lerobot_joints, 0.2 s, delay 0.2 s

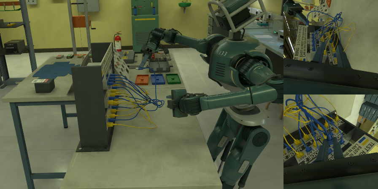R joints 102 50 -82 115 84 -61 78, 502 -96 1184, 53 47 -70, -2 84 54, 13. L joints 132 80 -144 106 -9 53 172, 429 246 1114, 20 -93 -30, 0 31 -95, 30. Torso joints 441. Base. Camera 696 1397 1615, -12 -92 -37, -99 14 -3
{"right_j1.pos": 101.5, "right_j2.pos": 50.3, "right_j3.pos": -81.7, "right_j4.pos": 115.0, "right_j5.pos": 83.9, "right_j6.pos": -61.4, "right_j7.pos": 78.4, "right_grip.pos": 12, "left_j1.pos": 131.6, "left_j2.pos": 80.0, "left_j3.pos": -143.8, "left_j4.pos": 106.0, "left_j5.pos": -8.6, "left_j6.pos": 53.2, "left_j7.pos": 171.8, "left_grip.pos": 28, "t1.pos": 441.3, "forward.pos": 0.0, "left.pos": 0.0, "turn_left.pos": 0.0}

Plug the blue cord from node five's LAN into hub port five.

{"right_j1.pos": 106.2, "right_j2.pos": 43.0, "right_j3.pos": -89.0, "right_j4.pos": 104.3, "right_j5.pos": 77.2, "right_j6.pos": -78.9, "right_j7.pos": 71.6, "right_grip.pos": 0, "left_j1.pos": 131.6, "left_j2.pos": 79.9, "left_j3.pos": -143.8, "left_j4.pos": 105.9, "left_j5.pos": -8.6, "left_j6.pos": 53.2, "left_j7.pos": 171.7, "left_grip.pos": 28, "t1.pos": 441.4, "forward.pos": 0.1, "left.pos": 0.0, "turn_left.pos": 0.0}
